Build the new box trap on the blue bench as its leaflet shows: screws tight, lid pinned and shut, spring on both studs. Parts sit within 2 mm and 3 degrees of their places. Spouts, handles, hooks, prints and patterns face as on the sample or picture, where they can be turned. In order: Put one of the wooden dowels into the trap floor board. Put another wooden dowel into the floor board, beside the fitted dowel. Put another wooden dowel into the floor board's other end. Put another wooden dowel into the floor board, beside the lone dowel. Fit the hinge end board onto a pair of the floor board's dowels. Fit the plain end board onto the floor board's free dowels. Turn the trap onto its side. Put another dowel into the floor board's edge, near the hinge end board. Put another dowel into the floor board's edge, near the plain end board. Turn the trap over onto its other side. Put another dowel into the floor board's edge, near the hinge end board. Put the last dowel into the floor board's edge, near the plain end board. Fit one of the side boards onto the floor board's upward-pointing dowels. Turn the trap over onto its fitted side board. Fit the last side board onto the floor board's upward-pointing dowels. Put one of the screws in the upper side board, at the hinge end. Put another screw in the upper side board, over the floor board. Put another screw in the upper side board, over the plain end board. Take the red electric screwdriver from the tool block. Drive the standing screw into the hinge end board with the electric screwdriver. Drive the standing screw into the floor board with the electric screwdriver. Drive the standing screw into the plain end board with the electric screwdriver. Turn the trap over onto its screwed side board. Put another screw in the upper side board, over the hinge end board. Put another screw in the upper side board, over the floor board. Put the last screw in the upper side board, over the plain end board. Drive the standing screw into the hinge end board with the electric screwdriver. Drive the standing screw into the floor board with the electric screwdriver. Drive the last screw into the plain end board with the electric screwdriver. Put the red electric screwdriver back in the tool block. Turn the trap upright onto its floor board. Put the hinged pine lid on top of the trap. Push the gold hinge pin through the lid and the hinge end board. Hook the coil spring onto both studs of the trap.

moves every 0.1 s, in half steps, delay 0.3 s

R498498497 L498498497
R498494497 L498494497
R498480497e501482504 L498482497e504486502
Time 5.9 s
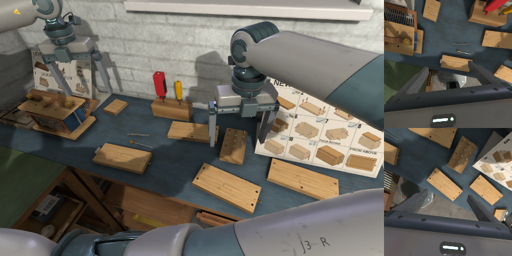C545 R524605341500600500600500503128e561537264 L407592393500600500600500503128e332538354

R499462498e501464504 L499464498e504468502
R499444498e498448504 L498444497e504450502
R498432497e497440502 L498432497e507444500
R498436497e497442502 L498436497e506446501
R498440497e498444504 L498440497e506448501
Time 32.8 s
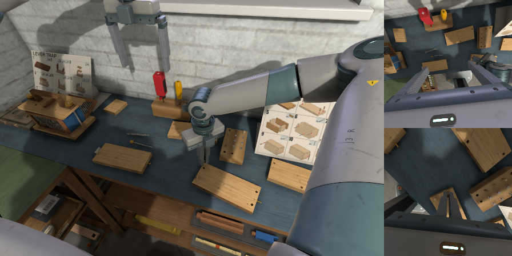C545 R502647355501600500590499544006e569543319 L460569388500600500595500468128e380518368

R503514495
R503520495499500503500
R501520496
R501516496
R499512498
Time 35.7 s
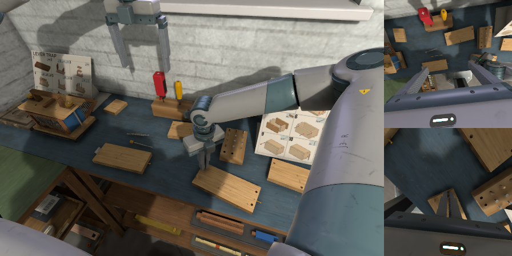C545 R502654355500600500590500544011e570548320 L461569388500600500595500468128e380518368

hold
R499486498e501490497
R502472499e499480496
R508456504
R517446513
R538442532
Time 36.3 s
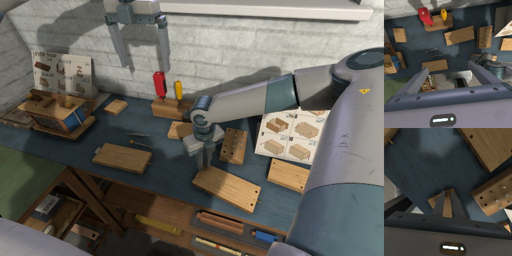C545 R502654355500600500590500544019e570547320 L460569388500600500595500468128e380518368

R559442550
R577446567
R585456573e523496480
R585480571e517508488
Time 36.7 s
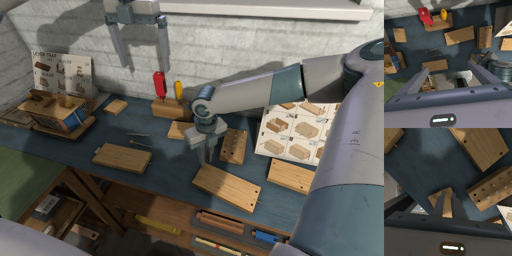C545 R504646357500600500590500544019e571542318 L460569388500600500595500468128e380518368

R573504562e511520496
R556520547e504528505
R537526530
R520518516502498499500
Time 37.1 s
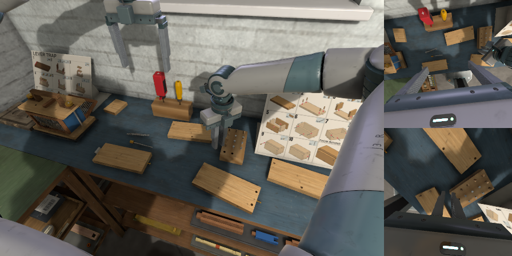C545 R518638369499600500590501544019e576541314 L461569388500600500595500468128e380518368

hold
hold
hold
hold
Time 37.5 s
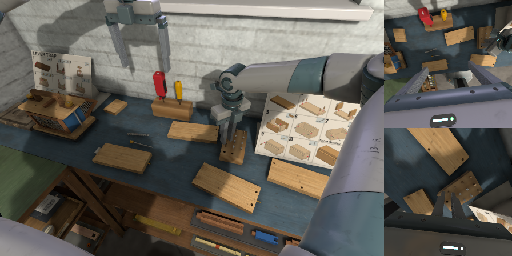C545 R525642375499600499590501544019e577544314 L461569388500600500595500468128e380518368

hold
R499506496
R499516496499502498500
R499526496
R499530496
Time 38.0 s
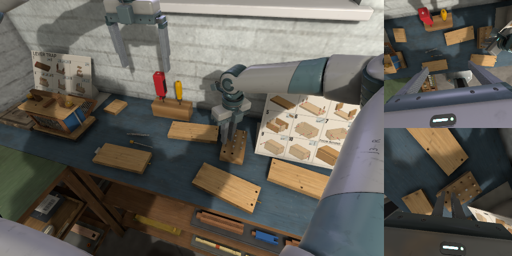C545 R526642376499600500590500545019e577545314 L461569388500600500595500468128e380518368

R499528496
R499522498
R499514498
hold
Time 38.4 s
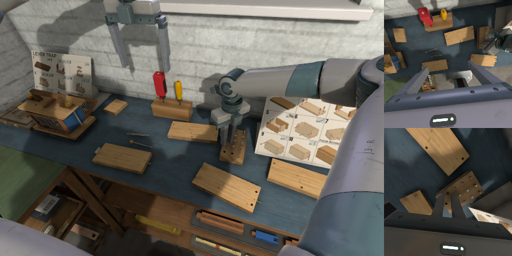C545 R526646375500600500590500544019e577547315 L461569388500600500595500468128e380518368

hold
hold
R499498498500500500481
hold
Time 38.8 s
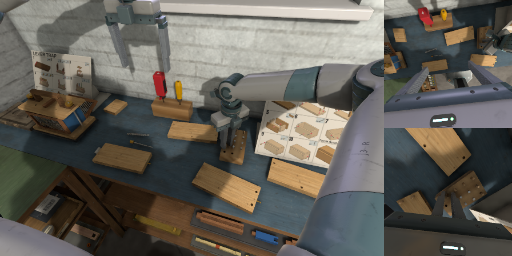C545 R526649375500600500590500544019e576549315 L461569388500600500595500468128e380518368

hold
hold
hold
hold
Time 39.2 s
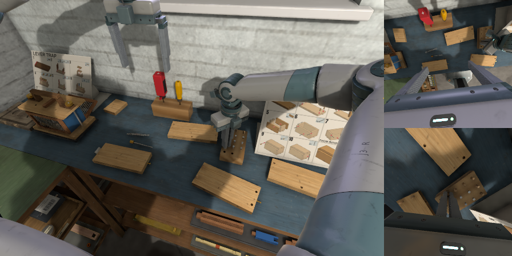C545 R526649375500600500590500544006e576549315 L461569388500600500595500468128e380518368

R499484498
R499468498
R499448496e498470494
R501438489
R504446473
R510464453
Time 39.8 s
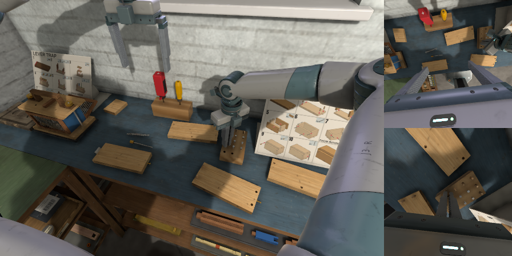C545 R526647375500600500590500544006e577548315 L461569388500600500595500468128e380518368

R517484418
R525494386e558484434
R531498359e568484418
R532498344e569488410
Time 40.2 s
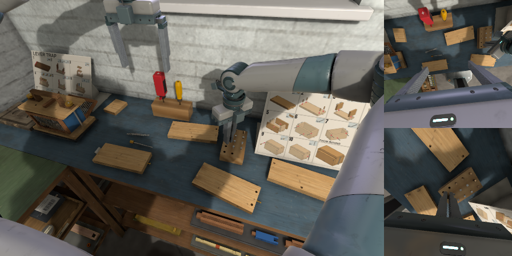C545 R527639371500600500590500544006e579542311 L460569388500600500595500468128e380518368

R532508337e570500405
R531520340e564512407
R529536353
R525544374
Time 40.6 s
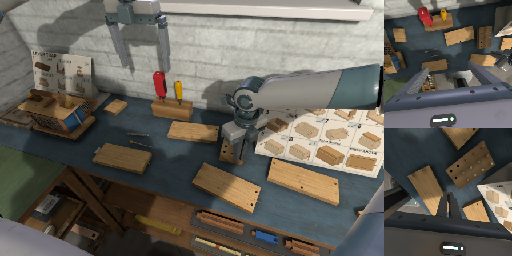C545 R532638348500600501590499544006e590539298 L461569388500600500595500468128e380518368

R518542403e542546442
R512530435e532550458
R507516464e516538478
R503506482e506522492
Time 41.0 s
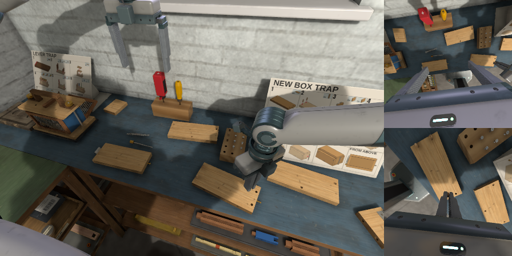C545 R537644325500600500590500544006e600542283 L461569388500600500595500468128e380518368

hold
hold
hold
hold
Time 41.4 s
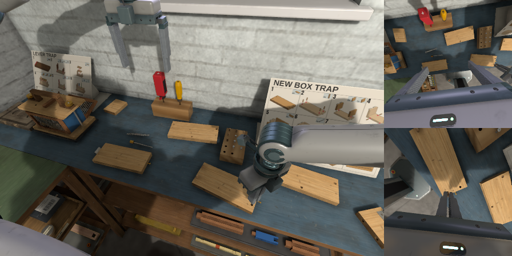C545 R538648318500600500590500544006e605548277 L461569388500600500595500468128e380518368

R499506498
R501516496
R501520496
R501520496
R499516498
R499512498
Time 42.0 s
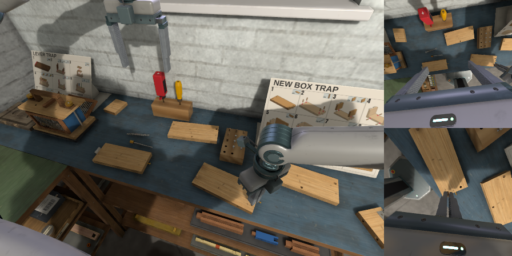C545 R538649318500600499590500544006e605549277 L461569388500600500595500468128e380518368

hold
hold
hold
hold
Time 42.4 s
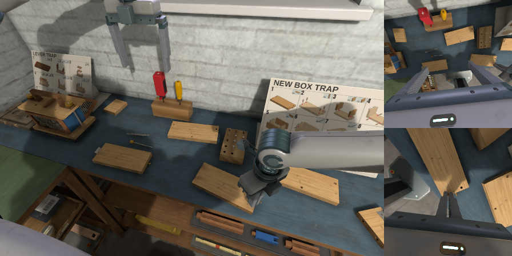C545 R539652318500600500590500544006e605551277 L461569388500600500595500468128e380518368

R499508498
R499512498
R499518498
R499522498
R499526498
R499528498
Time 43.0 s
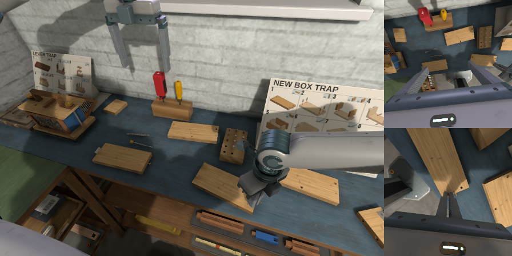C545 R539652318500600500590500544006e605552277 L461569388500600500595500468128e380518368

hold
R499522498
hold
hold
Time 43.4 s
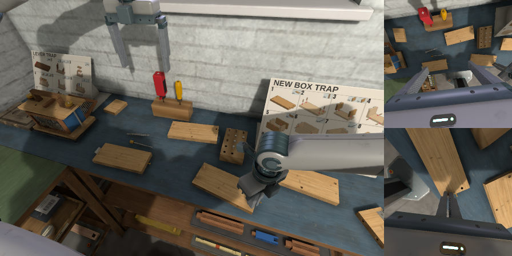C545 R539654318501600500590500544006e605553278 L460569388500600500595500468128e380518368

R499516498
R499510498
R499504498
R499500498
R499498498
R497498499499500498513
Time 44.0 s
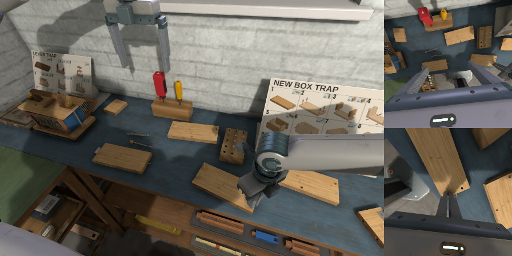C545 R539654318501600500590500544006e605553278 L461569388500600500595500468128e380519368

hold
hold
hold
hold
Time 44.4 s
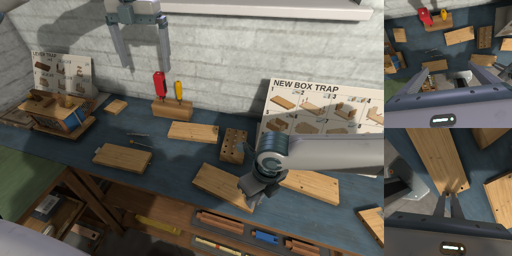C545 R539654318501600500590500544019e605553278 L461569388500600500595500468128e380519368

hold
R499484498
R498470501
R497458509
R494454521e494468506
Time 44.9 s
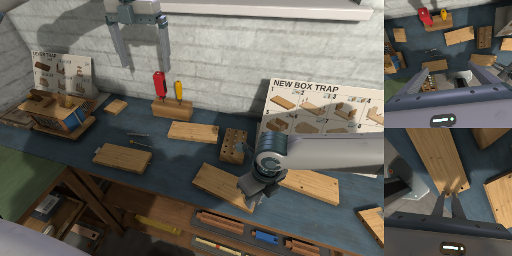C545 R539654318501600499590499544019e605553278 L461569388500600500595500468128e380518368

R492458551e482470529
R485462581500500500500e469470552
R479462614e454472576
R476460637e445476588
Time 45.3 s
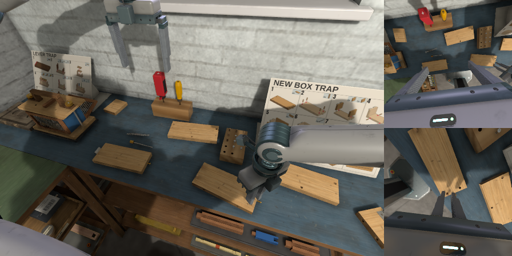C545 R538647320501600500590499544019e604549278 L461569388500600500595500468128e380518368

R474462650e440480592
R473466654e431490597
R472478657503500501500e428502595
R471490655e421510598
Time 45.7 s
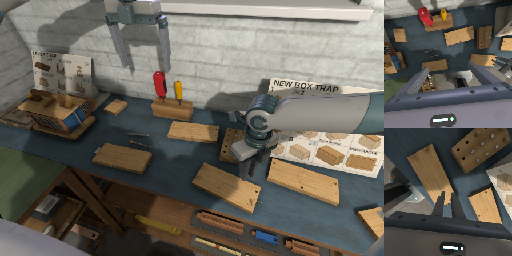C545 R535641339501600499590500544019e598544288 L461569388500600500595500468128e380518368

R475508645
R479520627
R485526594
R489522563
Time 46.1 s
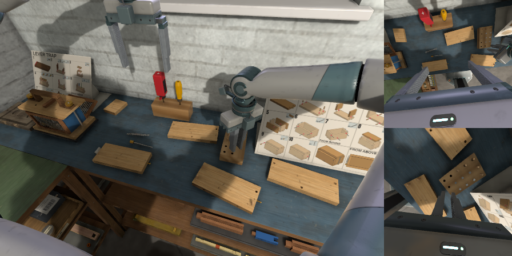C545 R531638366500600499590500544019e586543304 L461569388500600500595500468128e380518368

R496514533
hold
hold
hold
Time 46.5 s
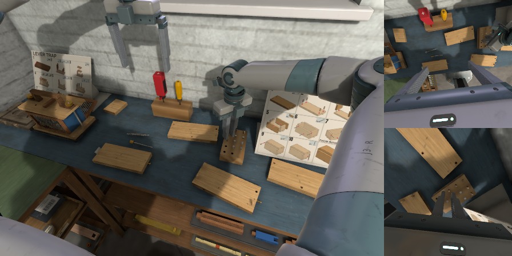C545 R528642381500600499590500544019e576548315 L460569388500600500595500468128e380518368

hold
R499508498
R499516496
R499524496
R499528496
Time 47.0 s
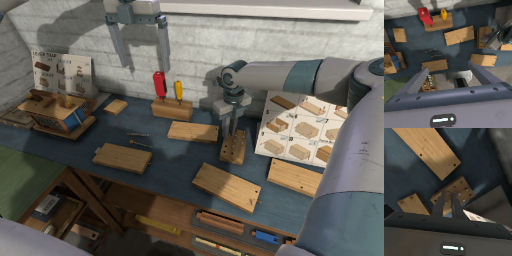C545 R528642383500600500590500544019e575549316 L461569388500600500595500468128e380518368

R499528498
R499524498
hold
R499506498
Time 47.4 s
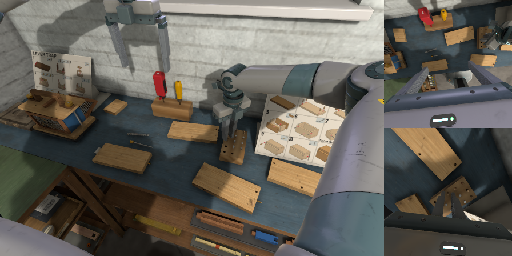C545 R528646382500600500590500544019e575551317 L461569388500600500595500468128e380518368

hold
R499500498500500500481
R499498498
hold
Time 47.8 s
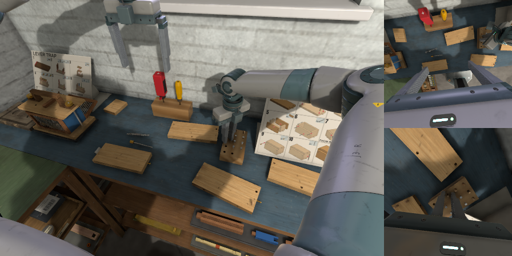C545 R528649382500600500590500544019e575553317 L461569388500600500595500468128e380518368

hold
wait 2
R499484498e496490501
R499468498e497482499
R499446496e500470494
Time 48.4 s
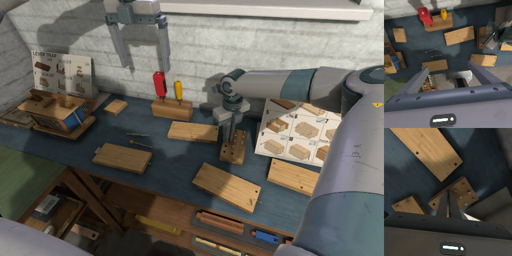C545 R528649382500600500590500544006e575553317 L461569388500600500595500468128e380518368

R501432489e504464488
R508430472e516462478
R515438449e532462462
R525456418e551468443
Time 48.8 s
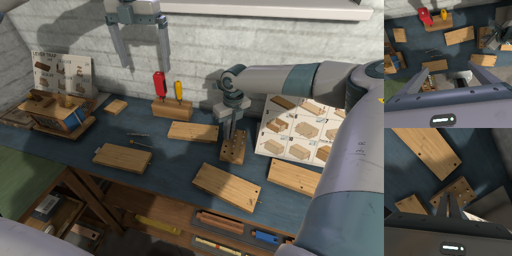C545 R528644382500600500590500544006e575550317 L461569388500600500595500468128e380518368

R534472392e565478428
R541496368e575490414
R543516357e579502406
R544538353e574516406
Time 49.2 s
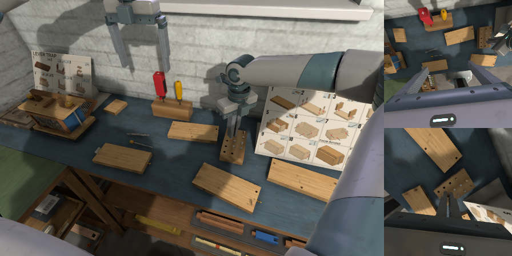C545 R531635373501600501590499544006e580543310 L460569388500600500595500468128e380518368

R543552355e570530407
R538558367e560534415
R533554384
R525542410
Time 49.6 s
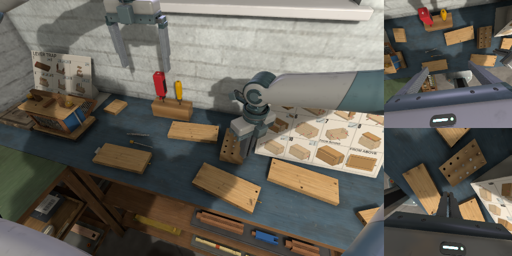C545 R538638350500600501590499544006e593542295 L461569388500600500595500468128e380518368

R515528438
R508514466
hold
hold
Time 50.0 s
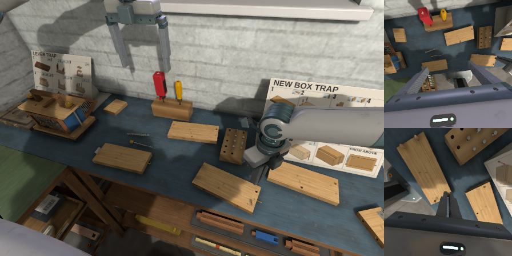C545 R544646332500600500590500544006e603547280 L461569388500600500595500468128e380518368

R497498499
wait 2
R499506496
R501512496
R501518496
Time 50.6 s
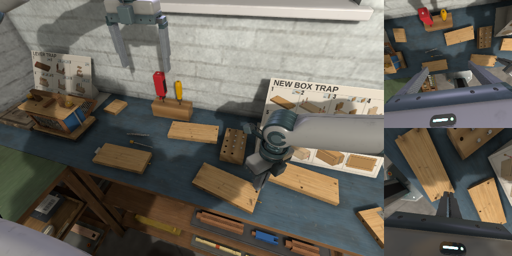C545 R545648329500600500590500544006e604549278 L461569388500600500595500468128e380518368

R501518496
R499514498
R499510498
R497506499
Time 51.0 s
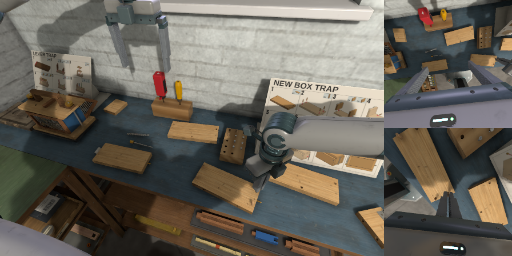C545 R545650329500600500590500544006e605550278 L461569388500600500595500468128e380518368

hold
hold
hold
R497506499
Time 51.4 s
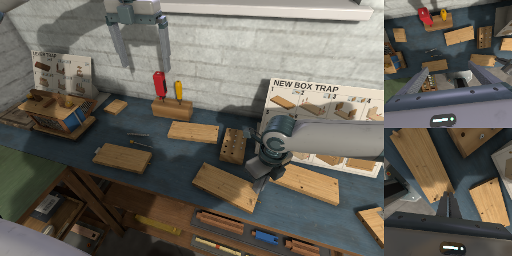C545 R545652329500600500590500544006e605551278 L461569388500600500595500468128e380518368

R497512499
R497518499
R497522499
R497526499
R497526499
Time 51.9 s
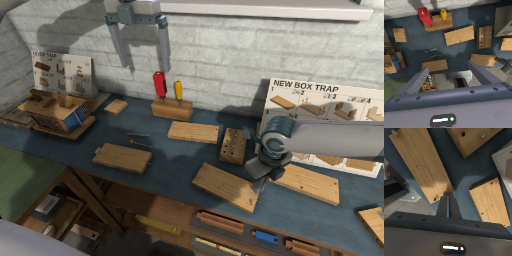C545 R545652329501600500590500544006e604552278 L461569388500600500595500468128e380518368

R497524499
hold
hold
R497514499
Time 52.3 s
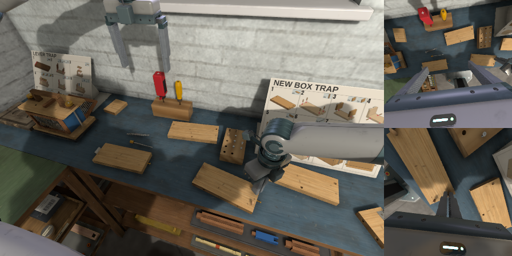C545 R545654329501600500590499544006e604553279 L461569388500600500595500468128e380518368

R497510499
R497504499
R497498499e496494506
hold
R497498499500500500513
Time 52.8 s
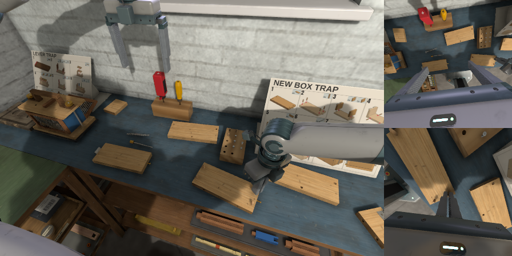C545 R545654329501600500590499544006e604553279 L461569388500600500595500468128e380519368

hold
hold
hold
hold
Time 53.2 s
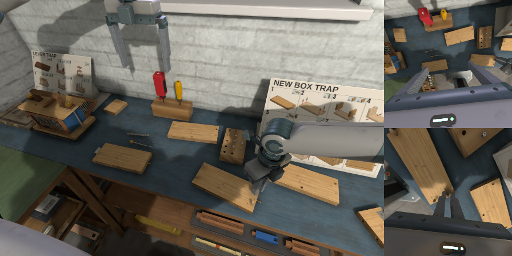C545 R545654329500600500590500544019e604552279 L461569388500600500595500468128e380519368

hold
R497484499 L501498508
R499470498 L504498520
R507458496501496502500 L512500542
R518456492499492504500 L520500561
R542462482499480511500 L525500576e556510509
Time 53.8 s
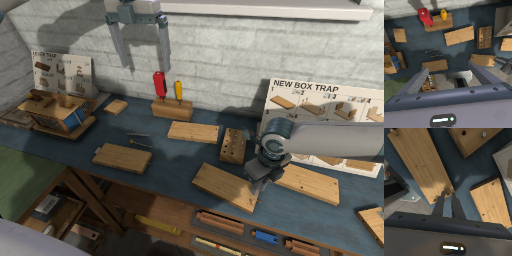C545 R545653329500600500590500544019e604552279 L461569389500600500595500468128e380518368

R569470473498470520500 L528498577e561508507
R597474462501458527500e546540358 L521498563
R613476454502450533540e541556350 L514498542
R626478448505444534540e531562353 L508498523
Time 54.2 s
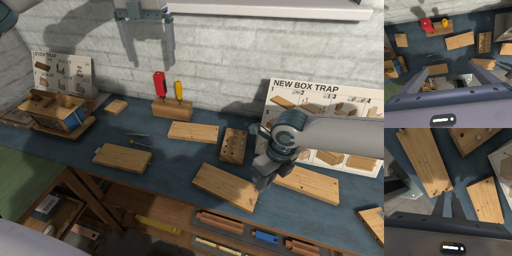C545 R549646327497600499587503550019e606549273 L464569399500600499595500468128e386520369

R630482446506440538540e519562378 L501498510
R634486447511440539540e509548400
R634490447513440540540
R639494448517442539514
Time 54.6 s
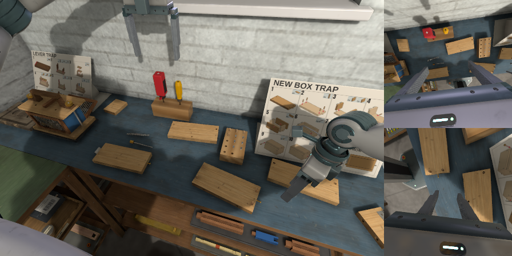C545 R569643320478598497567517572071e614557248 L467569406500600499595500468128e392520370

R640498445521442539500
R638504446524446541500
R630508448526448540500
R621512453527452535500e501516561
